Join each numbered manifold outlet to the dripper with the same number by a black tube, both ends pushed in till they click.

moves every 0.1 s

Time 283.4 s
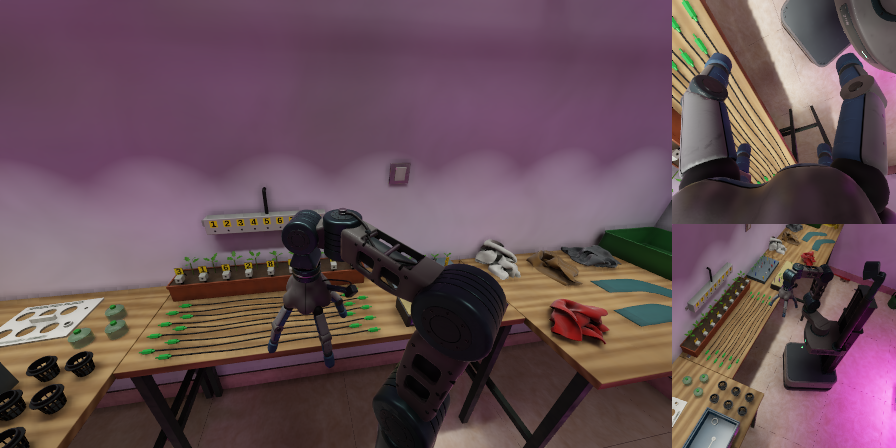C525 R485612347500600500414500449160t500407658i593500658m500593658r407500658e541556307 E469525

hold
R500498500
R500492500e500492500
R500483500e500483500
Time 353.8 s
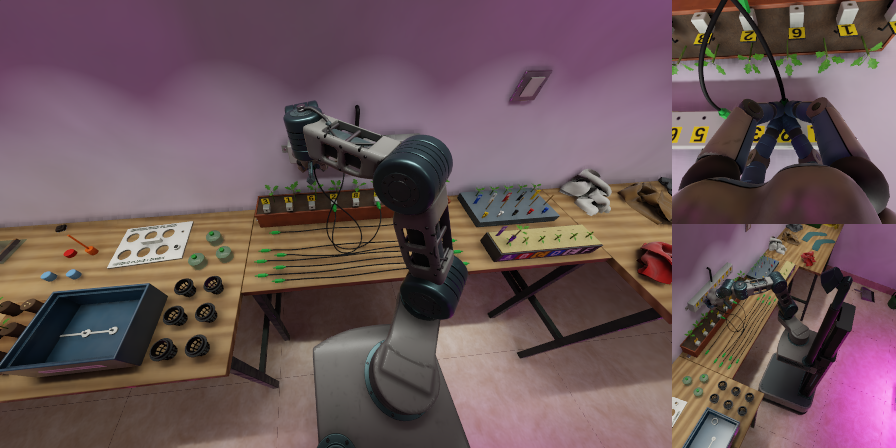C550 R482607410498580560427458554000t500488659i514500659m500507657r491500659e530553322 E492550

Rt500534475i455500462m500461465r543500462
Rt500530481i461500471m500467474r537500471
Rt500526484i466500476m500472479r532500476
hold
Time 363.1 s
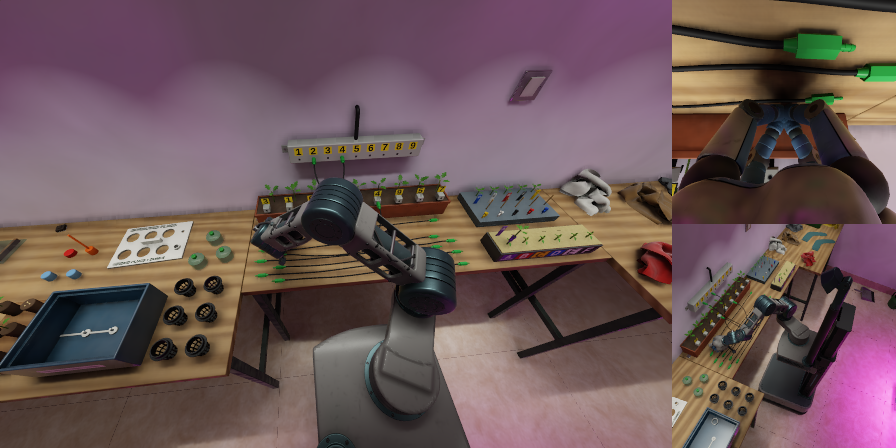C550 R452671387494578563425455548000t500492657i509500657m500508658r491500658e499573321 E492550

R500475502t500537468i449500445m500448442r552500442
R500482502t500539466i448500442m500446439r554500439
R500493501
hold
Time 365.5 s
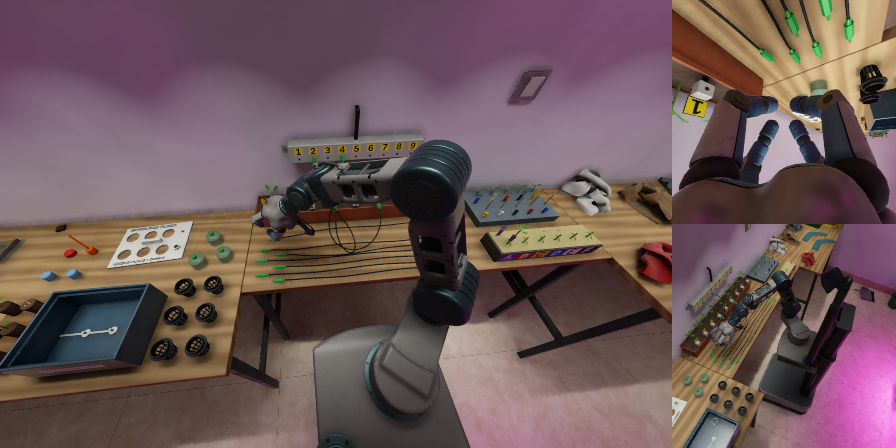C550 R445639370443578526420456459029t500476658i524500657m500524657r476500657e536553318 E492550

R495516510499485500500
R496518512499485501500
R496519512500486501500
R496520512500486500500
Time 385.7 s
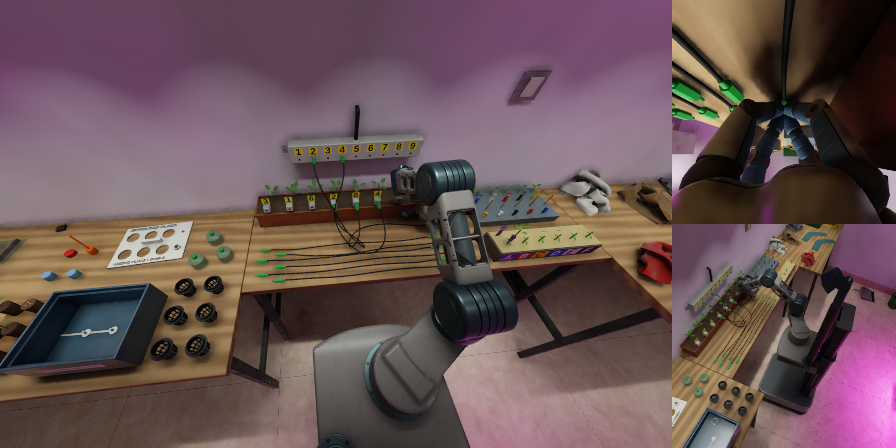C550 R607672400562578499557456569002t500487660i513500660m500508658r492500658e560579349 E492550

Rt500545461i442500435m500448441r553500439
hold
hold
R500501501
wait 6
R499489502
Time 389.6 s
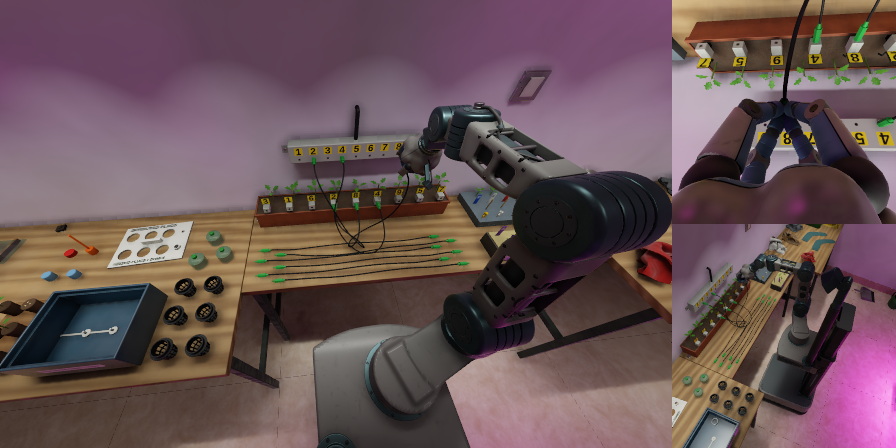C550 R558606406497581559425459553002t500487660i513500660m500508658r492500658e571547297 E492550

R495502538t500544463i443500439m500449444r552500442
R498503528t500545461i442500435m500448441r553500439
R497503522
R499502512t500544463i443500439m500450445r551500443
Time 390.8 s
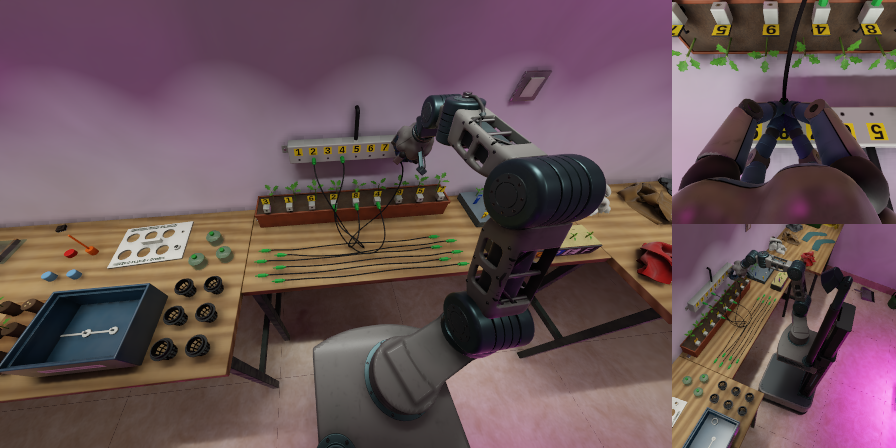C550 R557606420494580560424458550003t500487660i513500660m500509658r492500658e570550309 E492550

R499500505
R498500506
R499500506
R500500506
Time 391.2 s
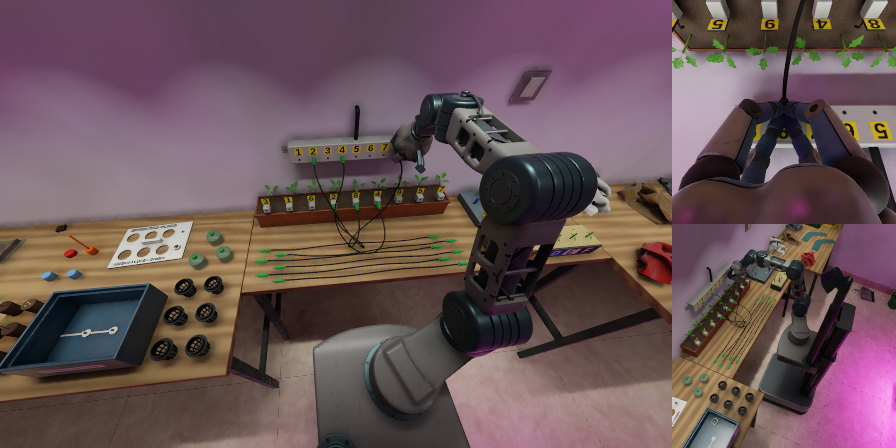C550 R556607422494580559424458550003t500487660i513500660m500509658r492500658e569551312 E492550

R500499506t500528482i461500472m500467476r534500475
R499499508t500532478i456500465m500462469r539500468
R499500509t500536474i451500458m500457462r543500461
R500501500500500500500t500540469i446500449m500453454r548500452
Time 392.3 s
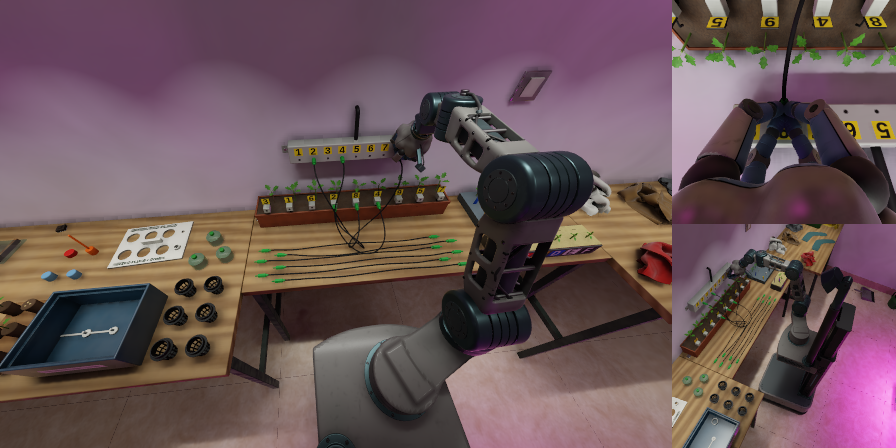C550 R556607422494581559424458550002t500487660i513500660m500508658r493500658e569551313 E492550

R499500502502500500500t500529482i460500471m500466475r534500474
R499500504503500501500t500527484i463500474m500469478r532500477
R499500506504500501500t500530480i458500468m500464472r536500471
R499500508504500500500t500534476i453500461m500459465r542500464
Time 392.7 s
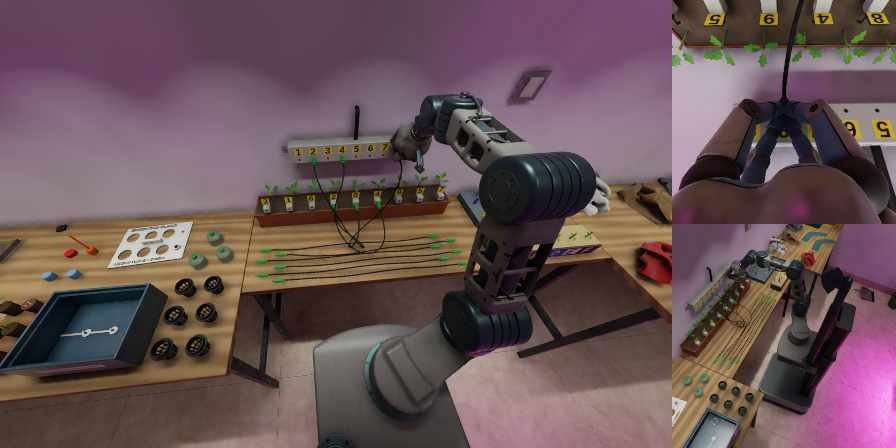C550 R556607423494579561425456549003t500487660i513500660m500509658r492500659e569551312 E492550

R499499510504500500500t500538472i449500454m500455458r546500457
R499500511504500501500t500541467i445500446m500452451r549500449
R499500513t500544463i443500439m500449444r552500442
R498500515t500545461i442500435m500448441r553500439
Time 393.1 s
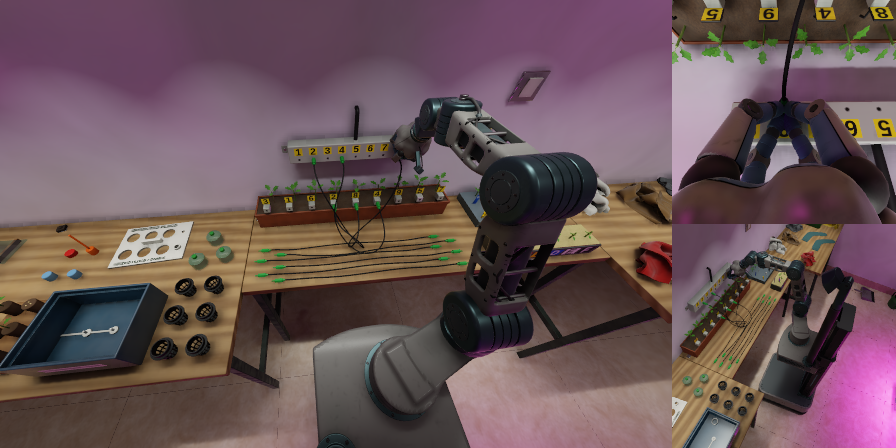C549 R556606425493577563425454547002t500487660i513500660m500508658r493500658e569551313 E492550

R498500515
R498500515r552500439
hold
R500502503500500500500
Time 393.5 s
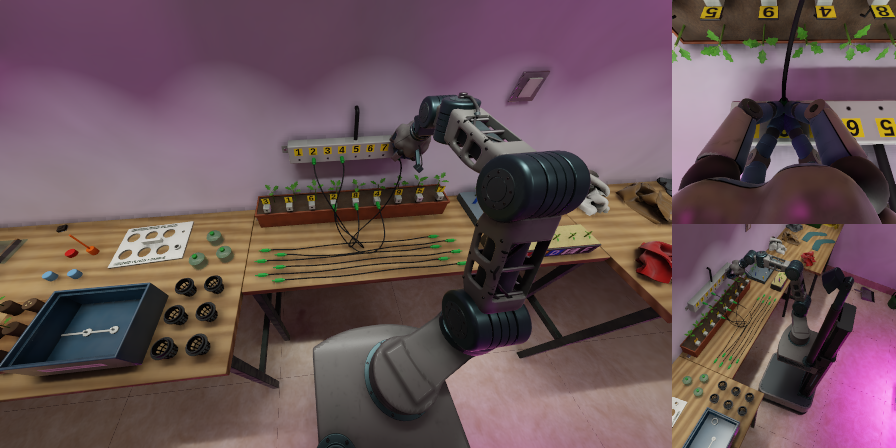C549 R556606426493578562425455548002t500487660i513500660m500508658r493500658e569552315 E492550

hold
hold
hold
hold
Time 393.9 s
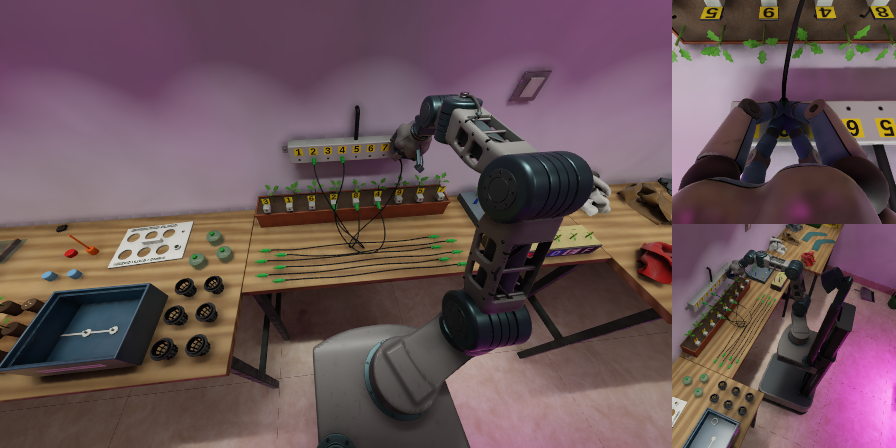C550 R556606425493578562425456548002t500487660i513500660m500508658r493500658e569551313 E492550

hold
R500502502t500543464i444500440m500450445r550500444
R500502501t500528479i459500465m500466469r534500468
R500502500t500503493i492500490m500497493r502500492
Rt500490498i510500497m500515500r484500499
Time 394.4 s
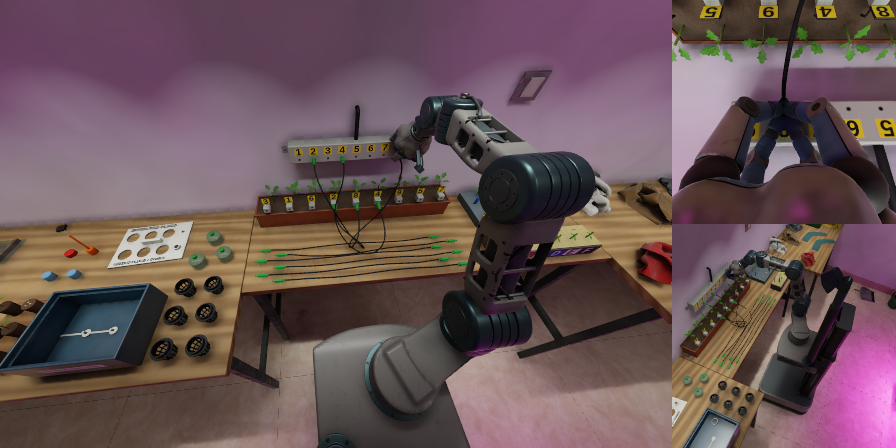C550 R556607424493578562425455548005t500485657i514500658m500510655r491500656e569551312 E492550

R500502498t500489499i512500498m500515501
R501499496t500488501i513500500
R501491493t500493501m500511503r489500503
R501484486t500499500i502500500m500509502r492500502
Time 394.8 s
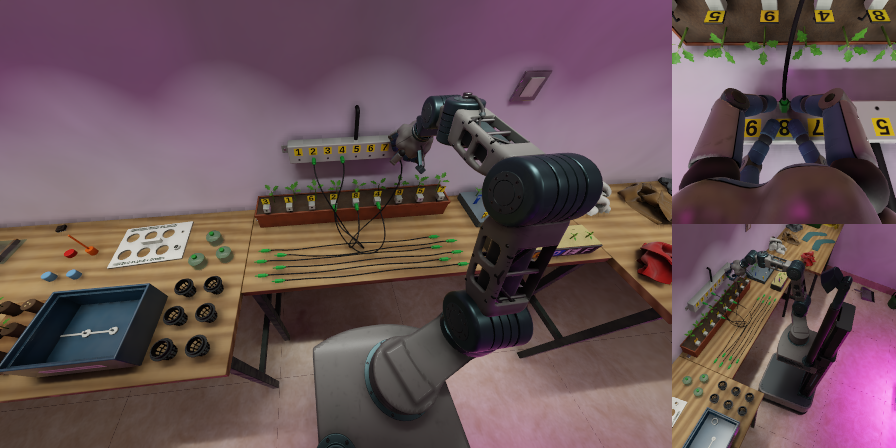C550 R556605422493578562425455548030t500473658i526500657m500523657r477500657e570551310 E492550

R502487472t500502500i498500500m500505501r496500501
R504494460m500501500r500500501
R505501452m500498500r502500500
R506505448499501500500t500501500
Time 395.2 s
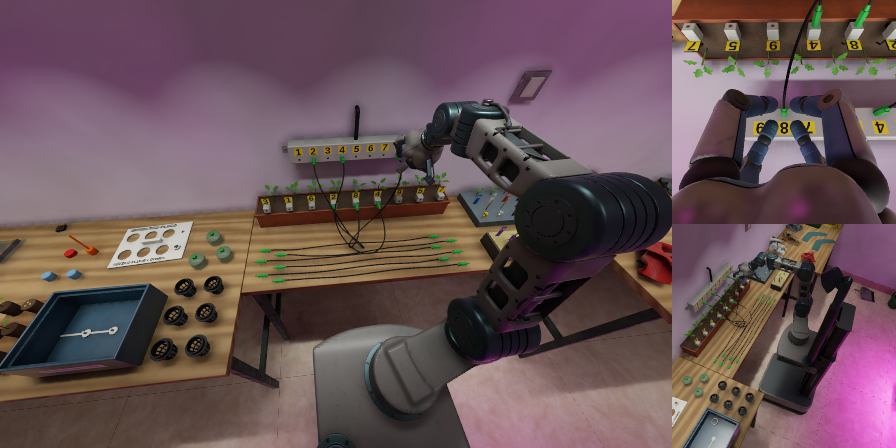C550 R558603404494578563425455548030t500476657i524500657m500525658r476500658e573547295 E492550

R508508449499505500500
R512510454499510500500
R514512470499515500500
R515512486499518500500
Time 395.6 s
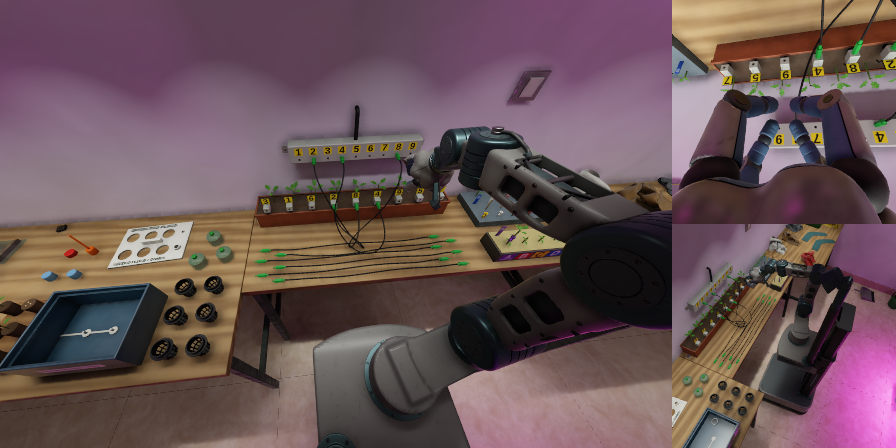C550 R564607388504578563434455560029t500476657i524500657m500524658r476500658e576546278 E492550

R515512495499520500500
R515511496499520500500
R515511497500520499500
R515511498500520499500
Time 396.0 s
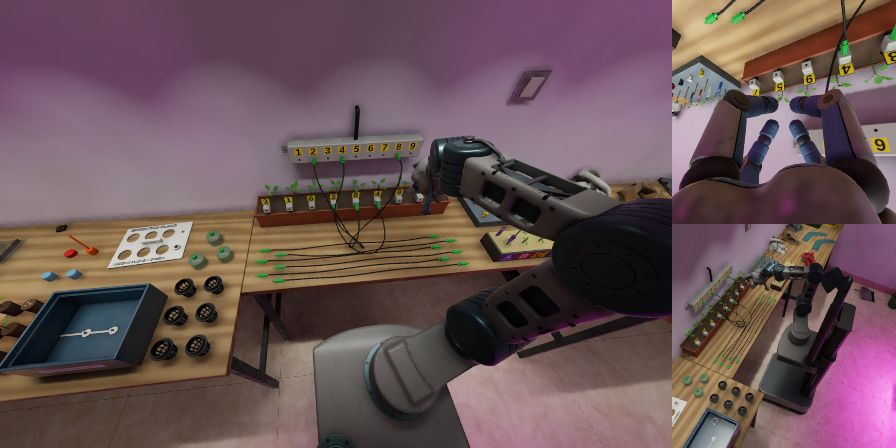C550 R571612386522578559454455577029t500476657i524500657m500524658r476500658e575546281 E492550

R515512498500520499500
R515512497500520500500
R515513498500519500500
R515513499499519499500
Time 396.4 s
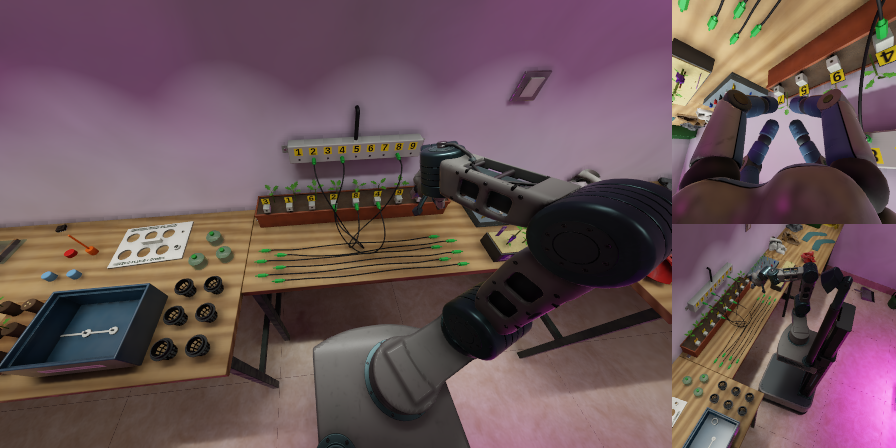C550 R578617385538578550478455587029t500476657i524500657m500524658r476500658e572546289 E492550

R515513500499520499500
R515514500500520500500
R515514500500520500500
R516514500500520499500
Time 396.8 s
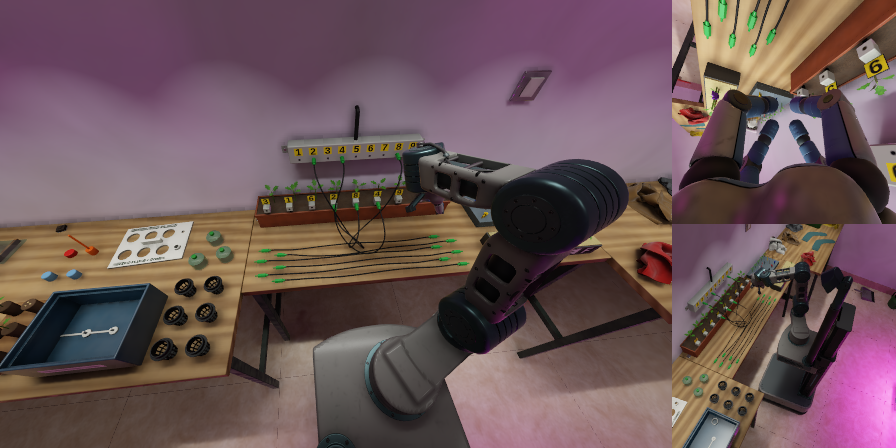C550 R585623385551578536505455589029t500476657i524500657m500524658r476500658e566547299 E492550

R515515502500519499500e489510527
R515516501500519500500
R516515500500519500500
R515516502500519499500
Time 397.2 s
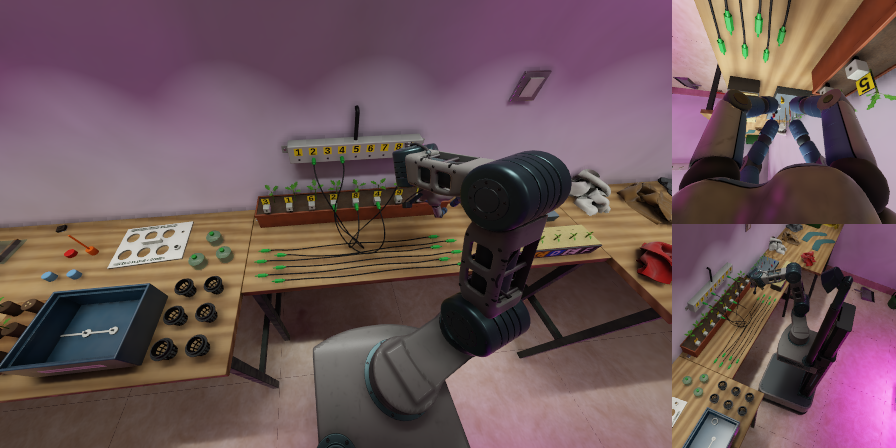C550 R592630385559578520530455584029t500476657i524500657m500524658r476500658e562551311 E492550

R515522503500519499500
R515529501500517500500
R510536501500512500500
R505541501500507500500
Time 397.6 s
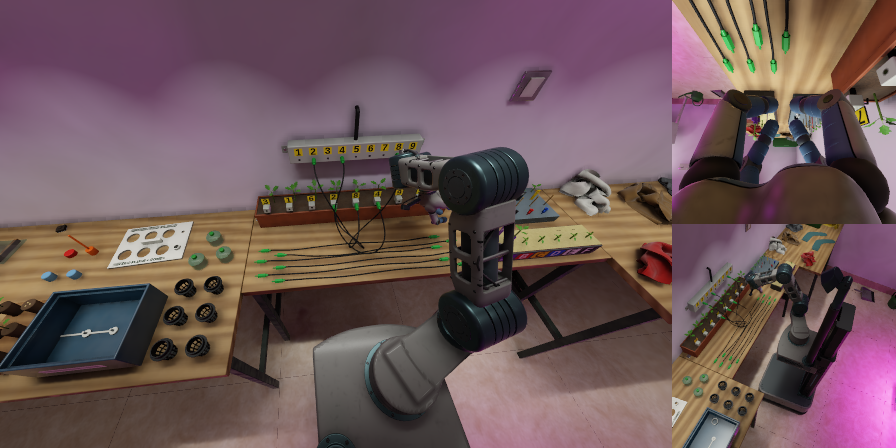C550 R597644385563578506547456576029t500476657i524500657m500524658r476500658e559557324 E492550

R502541500
R500538499
R499530499
R499522500
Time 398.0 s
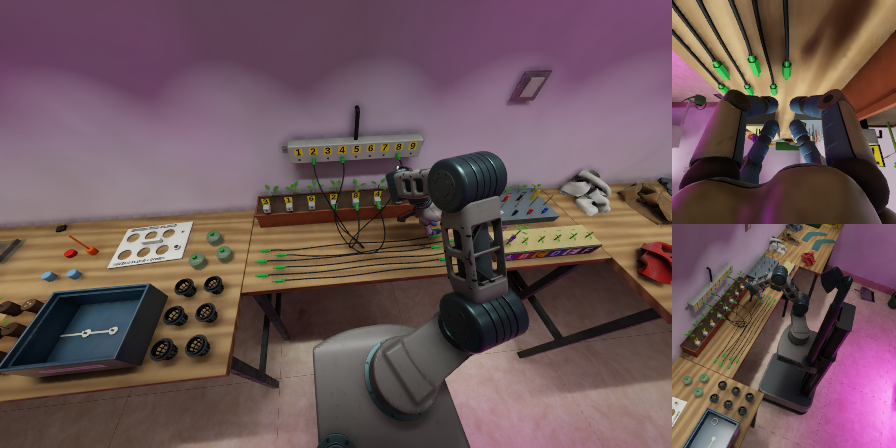C550 R597658385563578506548455575029t500476657i524500657m500524658r476500658e558563330 E492550

R500512501
hold
hold
hold
hold
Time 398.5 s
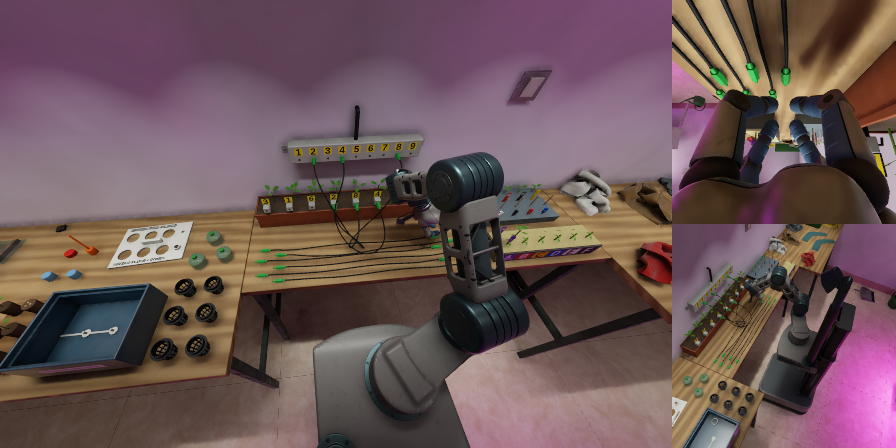C550 R597660385563578506548455575029t500476657i524500657m500524658r476500658e558565332 E492550

R500511501
R500522502
R500524502500499500500
R500521501e499513507
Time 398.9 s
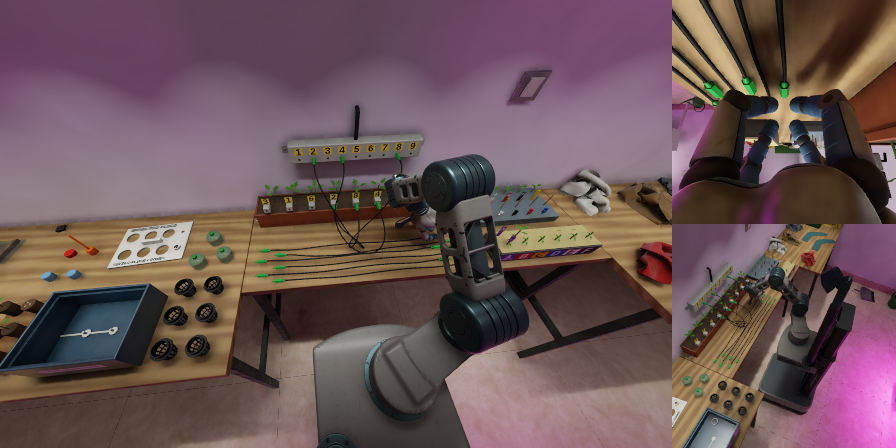C550 R597667386563578506548455576029t500476657i524500657m500524658r476500658e557568335 E492550

R500515500
R500510500
R499505500
hold
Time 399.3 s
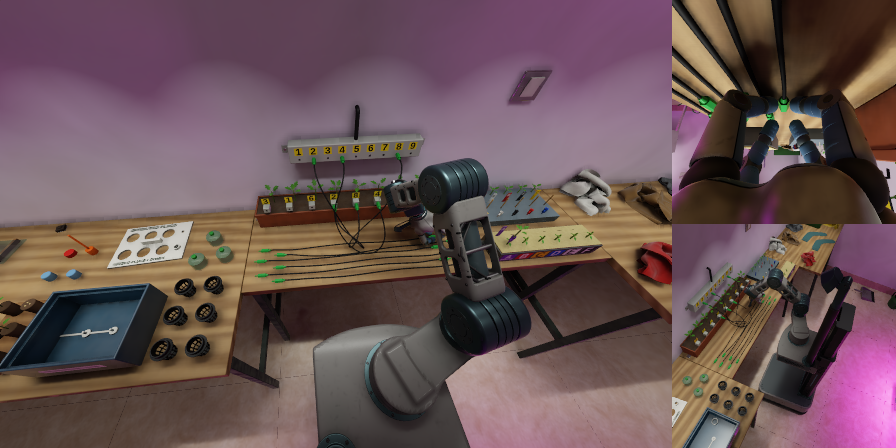C550 R597672386563578507548455576029t500476657i524500657m500524658r476500658e557571336 E492550

R500500500
hold
Rt500505500i496500501m500494500r506500500
R500500500
Rt500505500m500494500
Rt500505500i495500500m500494500r506500500
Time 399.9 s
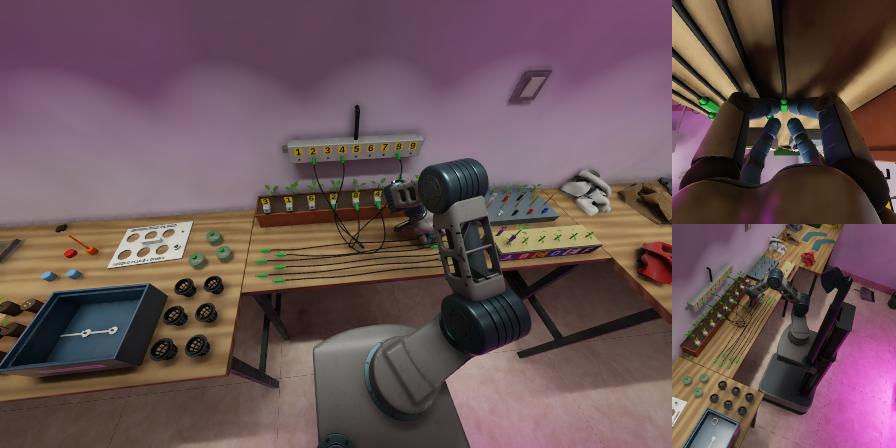C550 R597672386562578507548455576019t500481658i521500658m500519658r481500658e557571336 E492550

Rt500505500i494500500m500494500r506500500
Rt500505500i494500500m500494500r506500500
Rt500506500i493500500m500494500r506500500
Rt500506500i492500499m500494500r506500500
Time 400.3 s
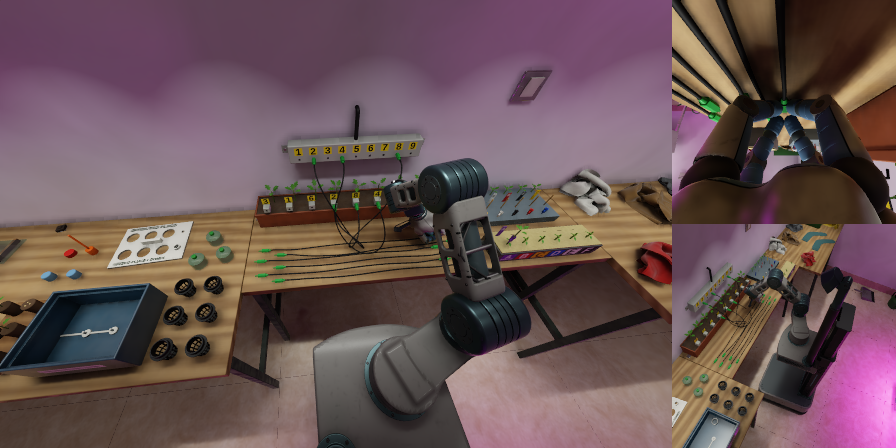C550 R597672386562578507548455576009t500485659i517500659m500513658r487500658e557571336 E492550

Rt500507499i491500499m500494500r506500500
Rt500509498i490500498m500494499r506500499
Rt500506498i492500497m500496498r504500498
Rt500522488i469500481m500472482r528500482
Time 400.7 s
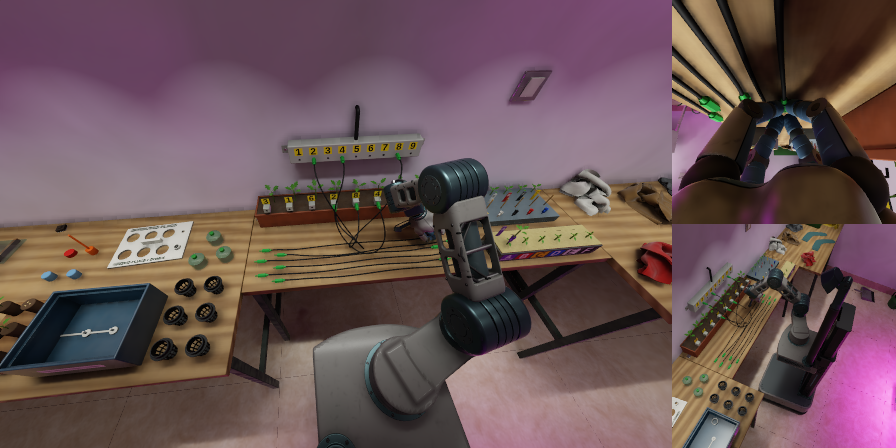C550 R597672386562578507548455576005t500487660i516500661m500511659r489500659e557571336 E492550

Rt500536474i449500457m500454459r547500459
Rt500545461i441500435m500446438r555500438
Ri443500437m500447439
Rm500448440r553500439
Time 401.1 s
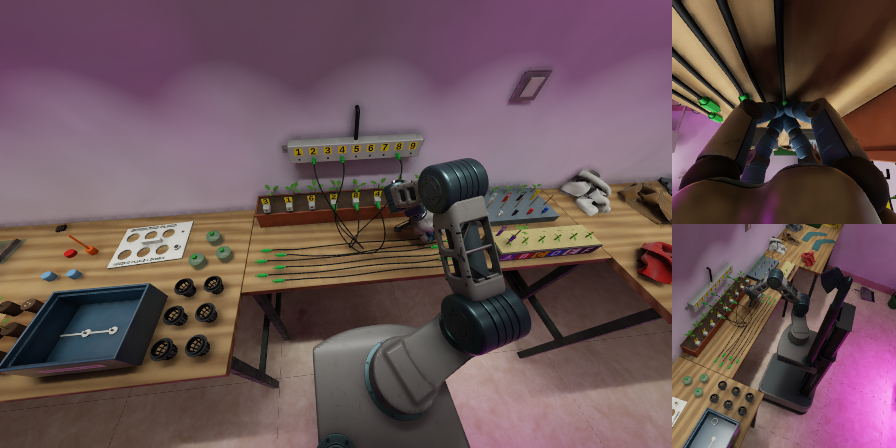C550 R597672386562578507548455576001t500488660i514500660m500507658r492500658e557571336 E492550

Rt500541467i446500446m500451449r550500448
R500501500t500536473i451500456m500456459r545500458
Rt500532478i456500465m500461468r540500467
Rt500527482i462500472m500467474r534500474
Rt500531478i457500466m500461468r540500467
Rt500535474i452500459m500457461r544500460
Rt500538470i449500452m500453454r548500453
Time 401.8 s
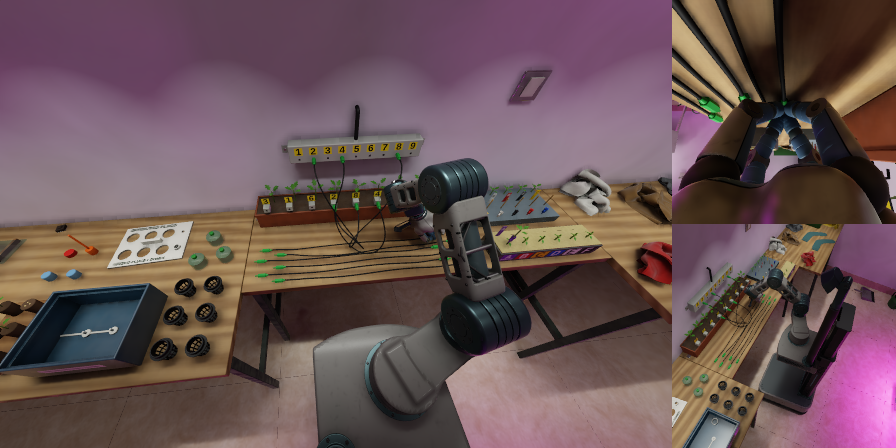C550 R597672386562578507548455576001t500488659i514500660m500507658r492500658e557571337 E492550

Rt500541466i446500445m500450447r551500446
Rt500544462i443500438m500448440r553500439
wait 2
R500489500
R500476500
R499463500500499500500t500540467i446500446m500451449r550500448
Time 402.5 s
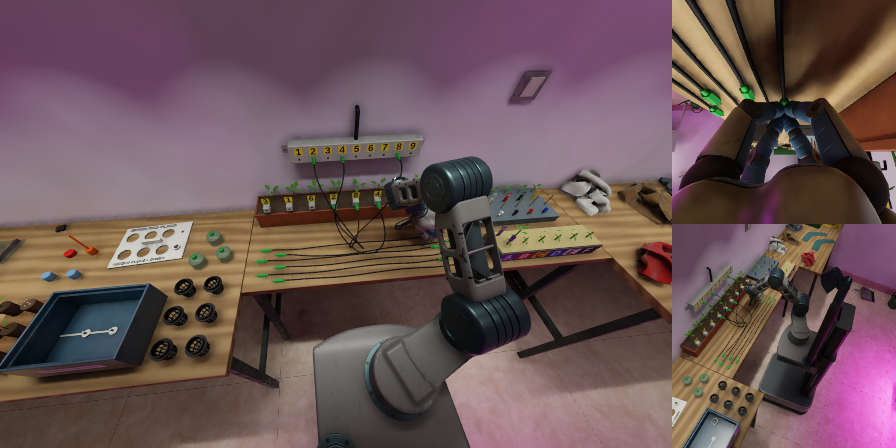C550 R597667386562578507547455576000t500488659i514500660m500507658r492500658e557568334 E492550

R498456499500496500500t500536473i451500456m500456459r545500458
R493456498500490500500t500532478i456500465m500461468r540500467
R490460496499485500500i457500466m500462468
R487465495499482500500t500535475i452500460m500457462r544500461
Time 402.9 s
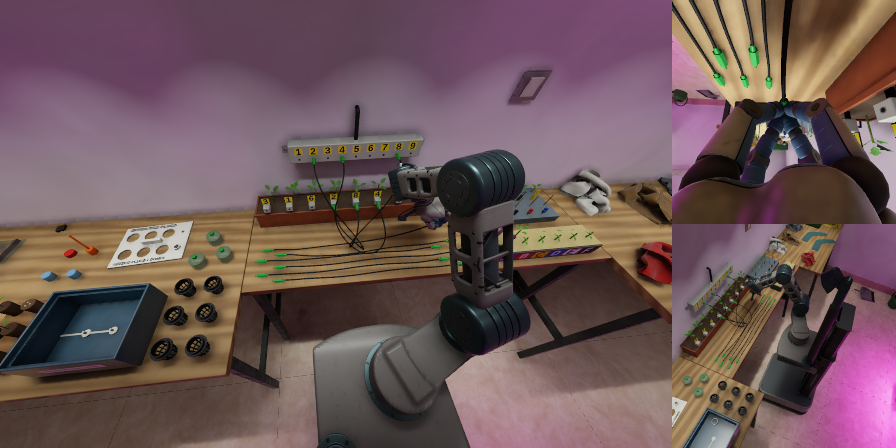C550 R594649385560578515537456582001t500488660i514500660m500508658r491500658e559558322 E492550

R487469495500481500500t500538470i449500452m500453454r548500453
R487472495500481500500t500541466i446500445m500450447r551500446
R488473496499481500500t500544462i443500438m500448440r553500439
R488475497499481500500
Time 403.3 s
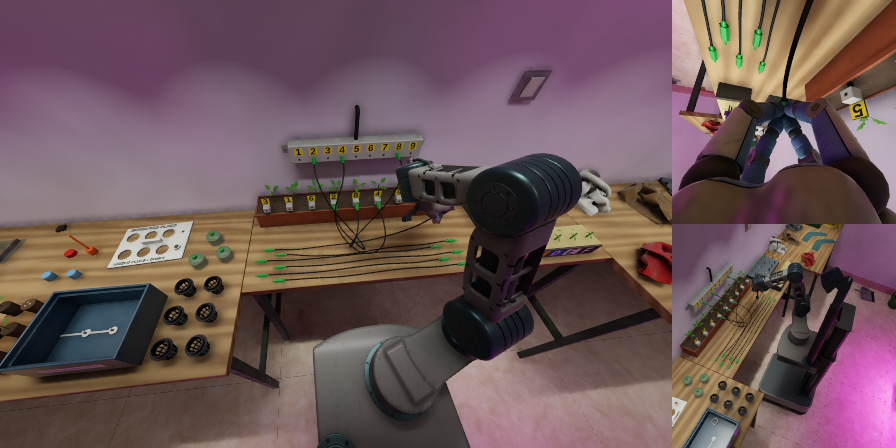C550 R589637383554578531512456589000t500488659i514500660m500507658r492500658e564550307 E492550

R487478496500481500500
R487482496500481501500t500542464i445500441m500450444r552500443
R487486498499481501500t500538470i448500451m500454454r548500453
R488490499499481500500t500540468i447500448m500452451r549500450
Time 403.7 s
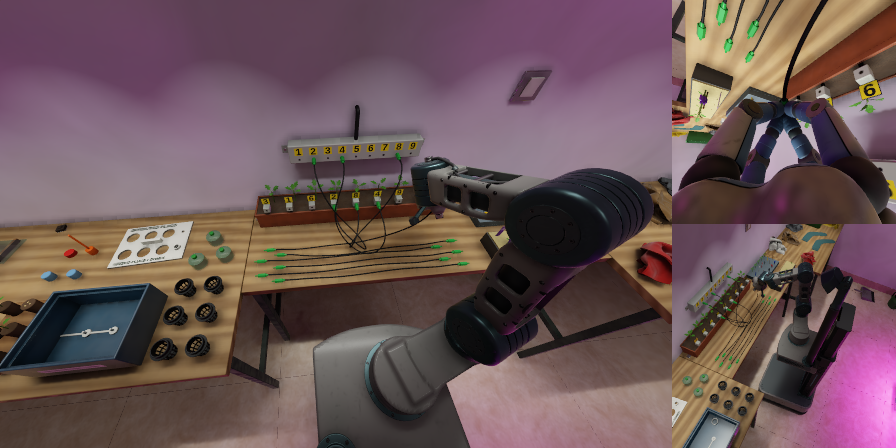C550 R583629382542579545487457589000t500488659i514500660m500507658r492500658e570547294 E492550

R487494499500481500500t500536473i451500456m500456459r546500458
R487498499500481501500t500532477i455500464m500461466r541500465
R487502499499481501500t500527483i462500473m500467475r535500474
R488506500499481501500t500526484i464500476m500469478r532500477
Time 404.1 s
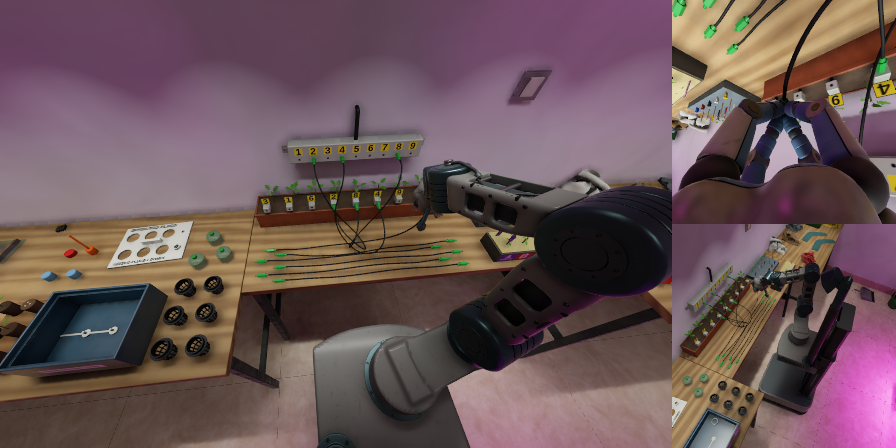C550 R577628382528579554462457582001t500487660i514500660m500507658r491500658e574546285 E492550

R488509501500481501500
R488512501500480501500t500530480i459500469m500464471r538500470
R487513501499480500500t500533477i454500463m500459465r543500464
R487514501499481500500t500537473i450500456m500455458r546500457
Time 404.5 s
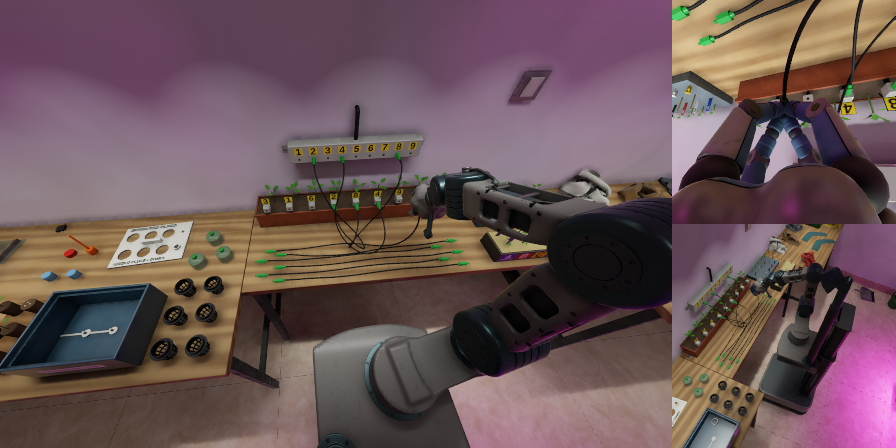C550 R571632383512579560440458568001t500487660i514500660m500508658r491500659e575546282 E492550

R487515504500481501500t500538470i449500452m500453454r548500453
R489521513500484501500t500541466i446500445m500451447r551500446
R491528522499489501500t500544462i443500438m500448440r553500439
R493527529499494500500
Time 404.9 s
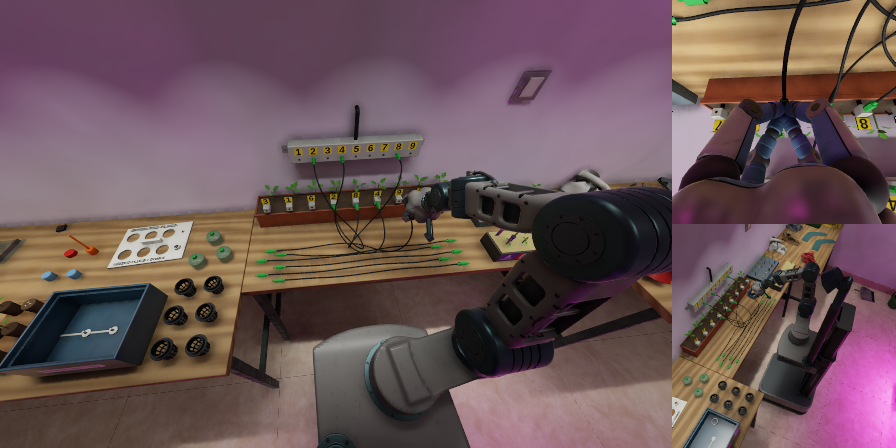C550 R566641388497580560426458553000t500488660i514500660m500507658r491500658e574548291 E492550

R496521529e496511537
R497512524e497509526
R498506518e498508517
R499501511501500500500t500542464i445500441m500450444r552500443e499503508
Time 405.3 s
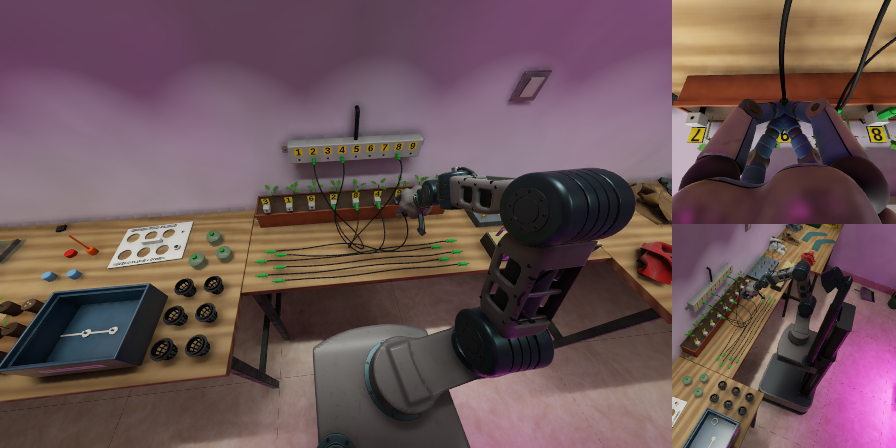C550 R564648399496580560425458552000t500488660i514500660m500507658r491500658e573551303 E492550

R500500504t500539470i448500451m500454454r548500452
Rt500534475i453500461m500459463r543500462
Rt500529481i459500470m500465472r537500471
Rt500526484i464500476m500470478r532500477
R501499502
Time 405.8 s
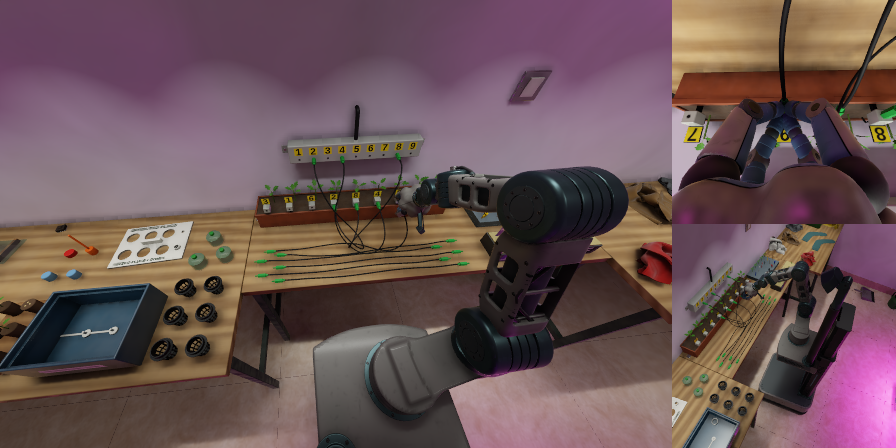C550 R564648400496580560425458551001t500487660i514500660m500507658r491500659e573552304 E492550

R501499504499500501500
R500499505i464500475m500469477r533500476
R499500505t500527483i463500474m500468476r534500475
R499499505t500528482i462500472m500467474r536500473
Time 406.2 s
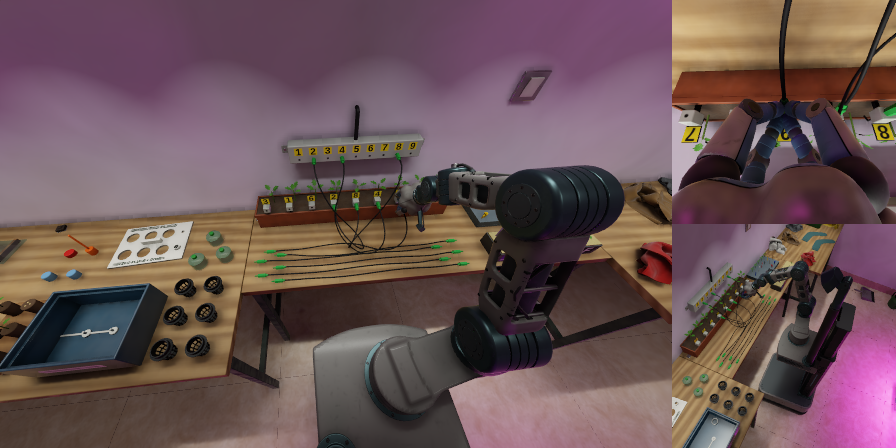C550 R564647402495580559426458552001t500487660i514500660m500507658r491500659e573552306 E492550

R499500506i461500471m500466473r537500472
R499500506t500529481i460500470m500465472r538500471
R499500506i459500469m500464471r538500470
R499500506t500530480
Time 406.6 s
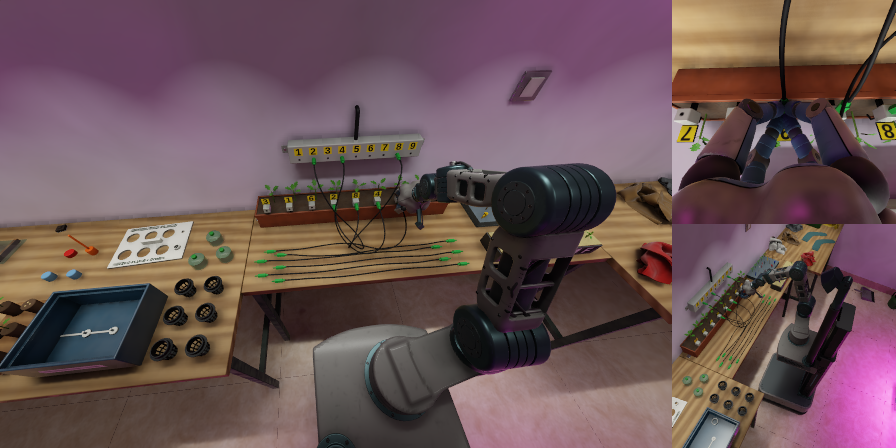C550 R564648404496581559426458552001t500487660i514500660m500507658r491500659e573553308 E492550

R499500507t500534476i454500462m500459464r543500463
R499500508t500537472i450500455m500455457r547500456
R499499509t500540468i447500448m500452450r550500449
R500500500500500500500t500544461i443500437m500448440r554500438
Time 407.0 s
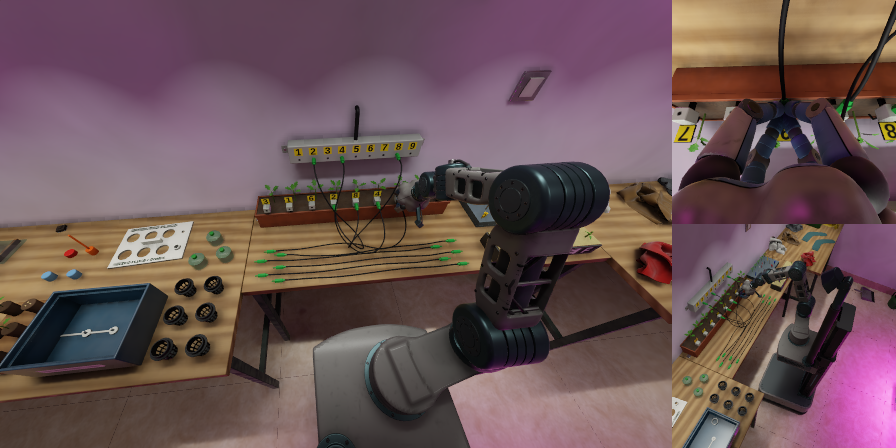C550 R564648406496581558426458552000t500488660i514500660m500507658r491500659e573553310 E492550

R500500499501500500500t500544462
Ri443500438
hold
hold
